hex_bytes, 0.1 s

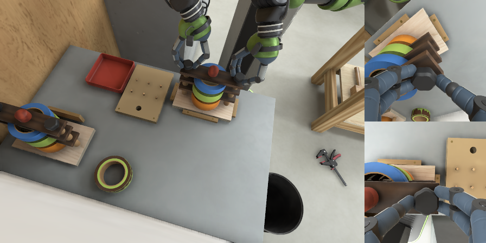R 50 513 446, -7 96 -26, -99 -4 15, 25, tips 0 -22 145, 12 21 146, -12 21 146. L 216 512 401, -24 96 -12, 56 4 -83, 25, tips 0 21 144, 12 -20 145, -12 -21 146. Base. Camera 1521, 5 91 42, 100 -6 0

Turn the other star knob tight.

7FE7F47FE74E7E1A66EB68008008008007EE8068007EF8047FF801805897811A2CEDC8007EC7FA8008107FD8008167FC800800800
